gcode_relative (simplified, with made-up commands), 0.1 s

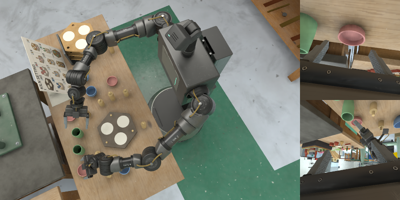R 721 70 260, 41 61 -67, -91 34 -24, 100. L 794 277 68, 61 -5 -79, 9 100 0, 100. Base. Camera 420 487 1495, -11 -31 -94, -93 37 -2

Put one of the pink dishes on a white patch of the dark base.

T1 G91 G1 X9.8 Y-12.3 Z-14.6 A0.8 B1.5 C-3.7 S100.0
